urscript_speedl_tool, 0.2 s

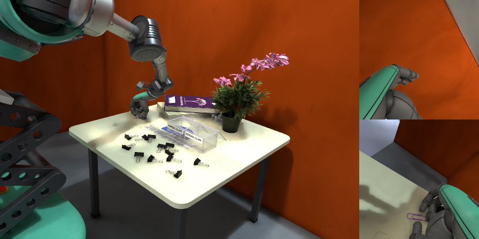R -144 488 1168, -11 99 -6, -70 -4 71, 10, tips 17 29 105, 17 65 108, 6 43 75, -10 40 66, -21 39 60. L -421 158 1272, 94 -16 -29, -26 15 -95, 96, tips 15 12 123, 21 -106 124, 4 -106 125, -13 -107 122, -28 -104 102. Camera 903, 3 38 92, 100 -7 0

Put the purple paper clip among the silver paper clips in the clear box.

speedl(in_tool([0.000, 0.000, 0.000, 0.00, 0.00, 0.00]), a=5) # right
rq_move(239) # right
set_thumb([0.000, 0.000, 0.000]) # right
set_index([0.003, -0.008, 0.001]) # right
set_middle([0.000, 0.000, 0.000]) # right
set_ring([0.000, 0.000, 0.000]) # right
set_little([0.000, 0.000, 0.000]) # right
speedl(in_tool([0.000, 0.000, 0.000, 0.00, 0.00, 0.00]), a=5) # left
rq_move(0) # left
set_thumb([0.000, 0.000, 0.000]) # left
set_index([0.000, 0.000, 0.000]) # left
set_middle([0.000, 0.000, 0.000]) # left
set_ring([0.000, 0.000, 0.000]) # left
set_little([0.000, 0.000, 0.000]) # left
